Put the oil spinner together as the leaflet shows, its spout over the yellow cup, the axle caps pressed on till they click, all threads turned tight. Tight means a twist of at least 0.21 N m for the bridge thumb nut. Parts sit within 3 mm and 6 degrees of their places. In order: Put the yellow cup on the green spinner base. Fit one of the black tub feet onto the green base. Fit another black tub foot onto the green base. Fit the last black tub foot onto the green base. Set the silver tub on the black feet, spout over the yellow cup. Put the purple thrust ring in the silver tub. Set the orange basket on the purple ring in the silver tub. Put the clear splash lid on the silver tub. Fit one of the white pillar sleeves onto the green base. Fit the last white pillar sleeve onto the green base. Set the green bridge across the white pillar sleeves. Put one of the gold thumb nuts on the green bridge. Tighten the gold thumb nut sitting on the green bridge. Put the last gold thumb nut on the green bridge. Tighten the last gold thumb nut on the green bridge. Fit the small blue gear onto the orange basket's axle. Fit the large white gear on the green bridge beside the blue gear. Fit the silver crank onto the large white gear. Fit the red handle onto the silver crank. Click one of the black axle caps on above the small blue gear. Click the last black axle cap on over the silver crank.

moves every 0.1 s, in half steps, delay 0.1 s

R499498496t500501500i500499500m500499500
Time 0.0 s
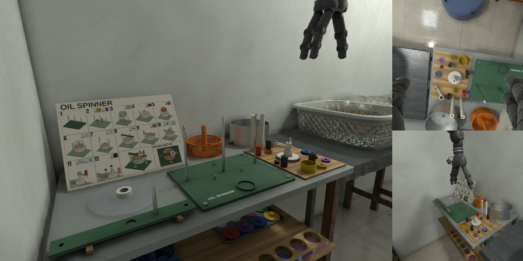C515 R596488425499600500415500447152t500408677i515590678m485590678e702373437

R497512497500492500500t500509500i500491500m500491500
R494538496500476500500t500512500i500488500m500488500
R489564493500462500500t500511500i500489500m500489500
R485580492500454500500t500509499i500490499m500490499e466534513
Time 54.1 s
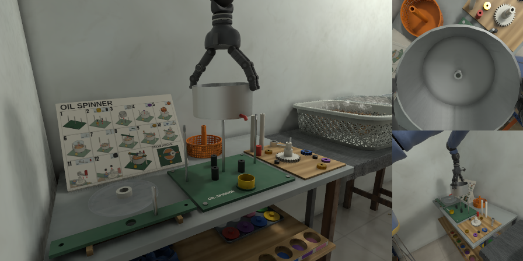C515 R517511426498600502588502452152t500395668i515603670m485603670e618389454

R503502495
R501504496
R501504496
R501504496
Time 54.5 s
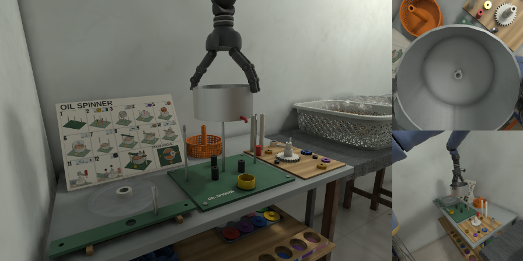C515 R517512426498600502588503452152t500395668i515603669m485603670e618390454

R501504496
R501504497
R501502497
hold
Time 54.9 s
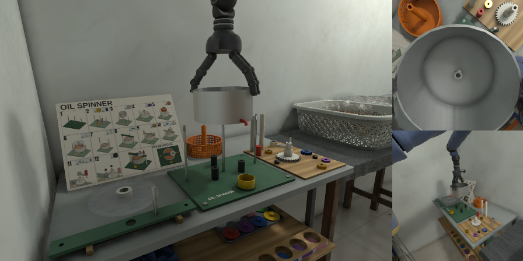C515 R517514426498600502588503452152t500395668i515603669m485603670e618391455

R501496496
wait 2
R499518498
R499544498
R501560497500498500500
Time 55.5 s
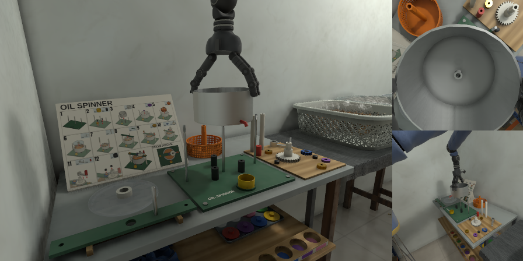C515 R517516426497600502588503452152t500395668i515603670m485603670e617393455

R499560498e484542509
R501562496e486540509
R501562496e484542508
R501562497e486544509
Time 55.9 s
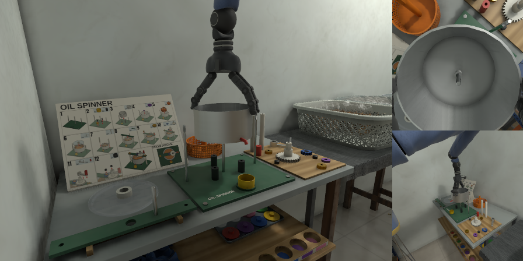C515 R517530426498600502588503453152t500395668i515603669m485603669e614401457

R501562497e486544509
R501560497e485544507
R501556496e487542506
R501542496e491534505
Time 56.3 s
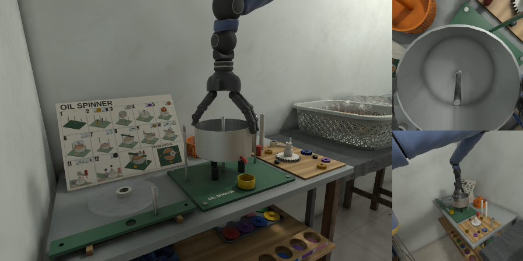C515 R517545426498600502588503453152t500395668i515603669m485603669e610410458

R501526497t500511505i500491504m500490505e495522504
Rt500504502i500497502m500497502e499510503
Rt500499499i500501499m500501499
Rt500498498i500502498m500502498
